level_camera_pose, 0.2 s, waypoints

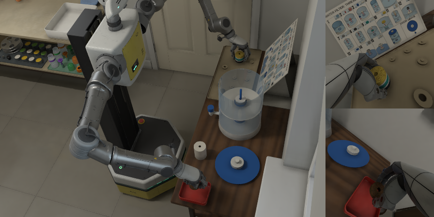R -60 1528 829, 2 100 0, 95 -2 -32, 43, tips 13 19 134, 26 78 135, 7 79 135, -11 47 60. L 246 1596 1666, -3 99 -16, -95 2 32, 42, tips 14 -20 134, 25 -79 135, 7 -79 135, -11 -47 60. Base. Camera 2382, -10 76 64, 99 13 0
R485882457502600500595498468043t500500500i500500500m500500500r500500500 L561899667497599484405502532042t500500500i500500500m500500500r500500500 B500500500

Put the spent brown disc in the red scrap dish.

R485886457502600499595498468028t500515498i499493499m500494498r500499501 L561899667497599484405502532027t500487498i499505499m500505498r500501500
